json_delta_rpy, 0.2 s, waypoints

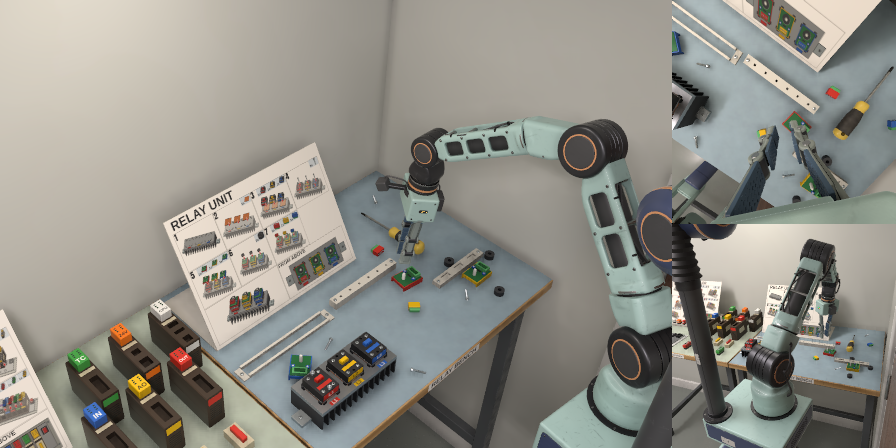R 598 37 120, 6 10 -99, 84 -54 0, 22. Base. Camera -357 1046 1382, 58 -49 -65, -62 -78 4

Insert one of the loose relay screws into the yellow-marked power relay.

{"arm": {"position": {"x": 42.8, "y": -24.7, "z": -5.9}, "rotation": {"roll": 2.5, "pitch": -2.4, "yaw": -16.8}}, "base": {"forward": 0.1, "left": 0.0, "turn_left": 0.0}}
